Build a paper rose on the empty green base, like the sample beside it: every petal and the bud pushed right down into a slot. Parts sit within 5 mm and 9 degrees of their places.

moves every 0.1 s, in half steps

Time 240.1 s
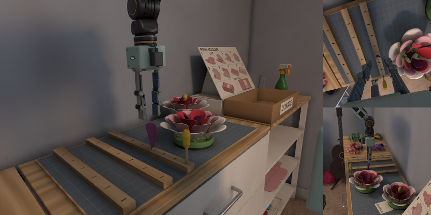C514 R490540399500600500570500571042e529412346

hold
R500500500500500500500
hold
hold
hold
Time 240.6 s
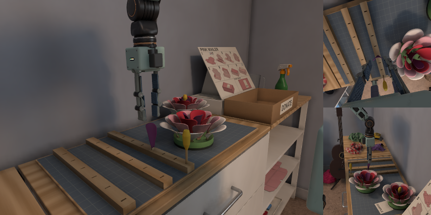C514 R489540399500600500570500571042e529412346

R500520500500500500510
R502542501
R502548501
R500540500
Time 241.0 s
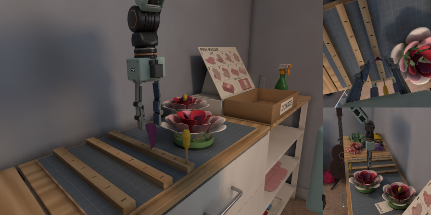C514 R489548399500600500570500571052e526416349

R500522500
R500508500
hold
hold
R502500501500500500480
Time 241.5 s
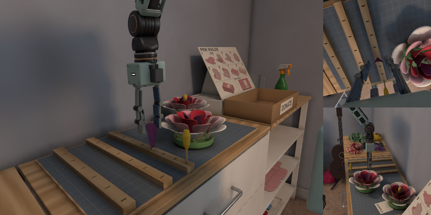C514 R489550399500600500570500571052e525417350

hold
hold
hold
hold
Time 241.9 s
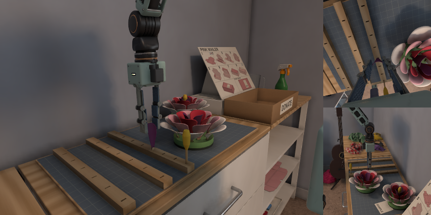C514 R490550399500600500570500571036e525417350

hold
hold
R500498500
hold
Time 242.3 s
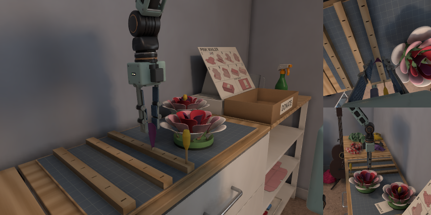C514 R490550399500600500570500571033e525417350

R500498500
hold
hold
R500482500
R499460502500502500500
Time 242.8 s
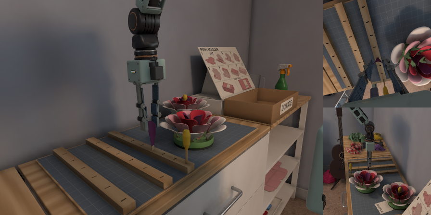C514 R490547400500600500570500571033e526416350

R503430502500510500500
R510408506500522500500
R524400515502540501500
R540412526502554501500
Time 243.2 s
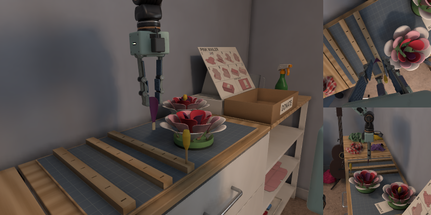C514 R493528402499600501584500554032e532408343

R558432540500564500500
R570452550500568500500
R577476554501570498500
R582492553501570498500
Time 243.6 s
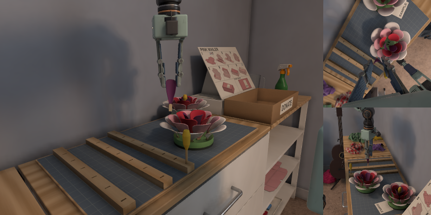C514 R509519412500600502600500506032e538404341

R584504554501566498500
R583514556503562499500
R573542549503552499500
R554568537501538498500
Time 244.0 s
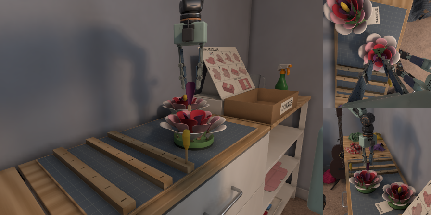C514 R524523422500600503594500467032e539407348

R531578522501522498500
R509570508
R499546497
R499526497
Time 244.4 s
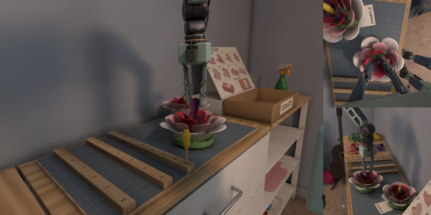C514 R528538425501600502591500458032e536414355

R500512500
hold
hold
R498498499
hold
